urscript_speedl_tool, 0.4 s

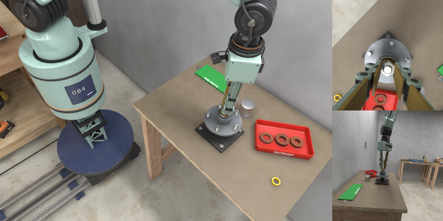R 210 638 537, 0 100 0, 17 0 99, 29. Base. Camera 805, 0 78 63, 100 0 0

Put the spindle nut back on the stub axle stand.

speedl(in_tool([0.000, 0.000, 0.000, 0.00, 0.00, 0.00]), a=5)
rq_move(197)
set_base([0.000, 0.000, 0.000])
